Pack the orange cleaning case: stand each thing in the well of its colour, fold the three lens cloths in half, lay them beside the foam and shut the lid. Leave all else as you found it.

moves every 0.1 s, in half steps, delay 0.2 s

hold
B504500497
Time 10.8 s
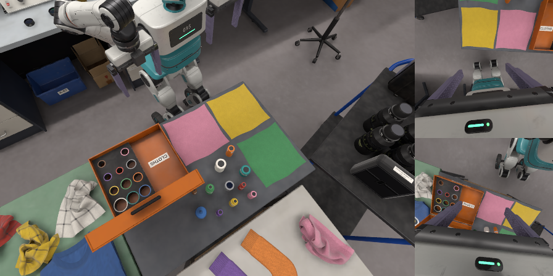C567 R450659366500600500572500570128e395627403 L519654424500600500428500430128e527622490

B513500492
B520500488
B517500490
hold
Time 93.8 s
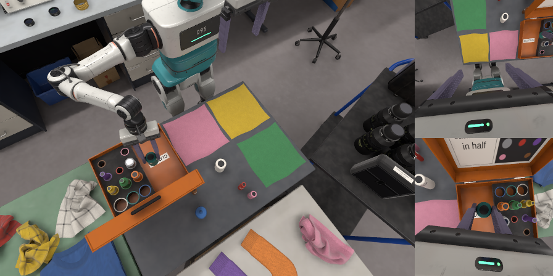C567 R451711310512594467405501468044e379663369 L530631390500600500419500441128e547600454

R453506413
R455510415
R458522422e518490484
R465536431e518490484 Le500500500
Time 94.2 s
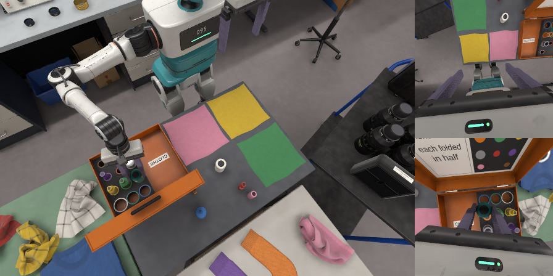C567 R439712292511594467405500469044e380664368 L530631390500600500419500441128e547600454

R480552455
R492562483
R498558498
R502542500
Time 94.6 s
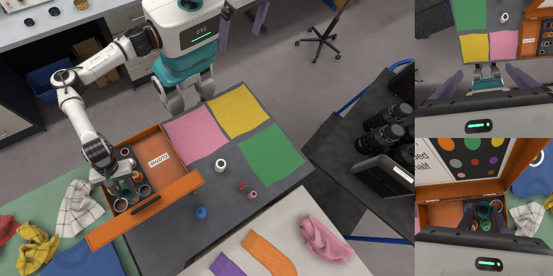C567 R431722278511594466405500469044e384663364 L530631390500600500419500441128e547600454

R502524500
hold
hold
hold
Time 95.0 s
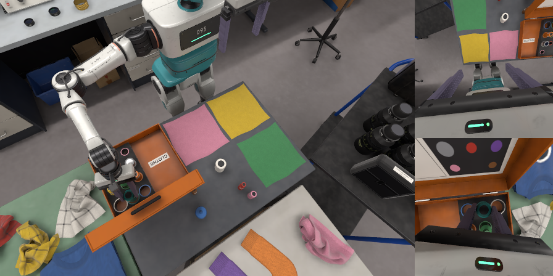C567 R431730277511593466405500469044e384664364 L530631390500600500419500441128e547600454

R502504498
R503510496
R500518498
R500522498
R500524500
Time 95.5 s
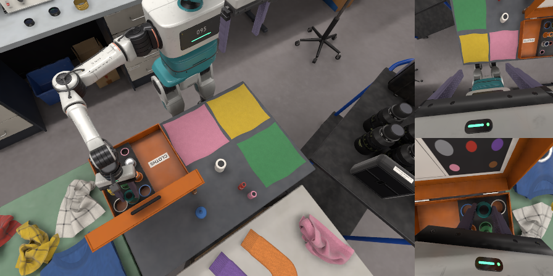C567 R431731277511593466405500469044e384664364 L530631390500600500419500441128e547600454

R500524500
R500524500
R500522500
R500514500
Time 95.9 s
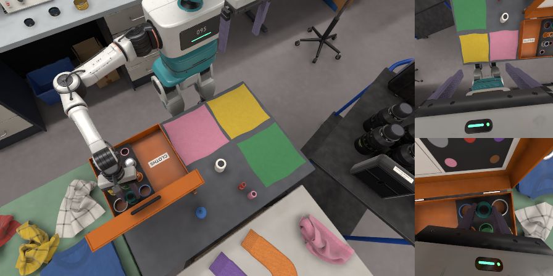C567 R431736277511593466405500469044e385665364 L530631390500600500419500441128e547600454

hold
hold
R500500500500500500510
R500500500500500500508
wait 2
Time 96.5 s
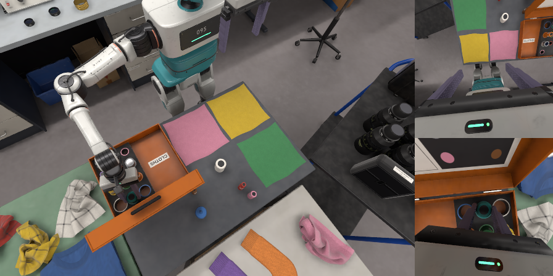C567 R431739277511593466405500469044e385665363 L530631390500600500419500441128e547600454

hold
hold
hold
hold
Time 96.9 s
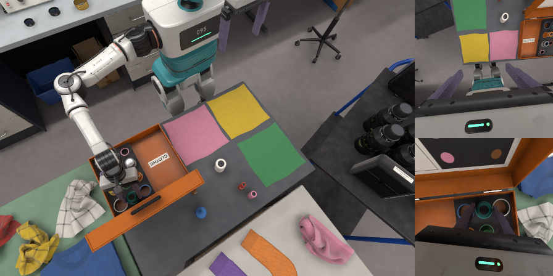C567 R431739277511593466405500469052e385665363 L530631390500600500419500441128e547600454

R500478500
R500454500
R500436500
R501426504500500500497
R513422522500500500497
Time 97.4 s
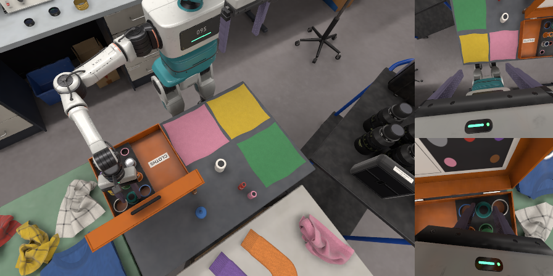C567 R431734277511593466405500469052e385665364 L530631390500600500419500441128e547600454

R524430546500498500500
R534452567498496500496
R542472582498496500496
R547482587498496498497
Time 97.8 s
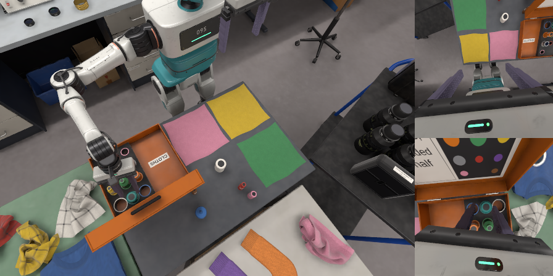C567 R434718282511593465405500468049e382663366 L530631390500600500419500441128e547600454

R551484585500496498496
R562486581500496498500
R571488574498494498500
R578490565498494498500
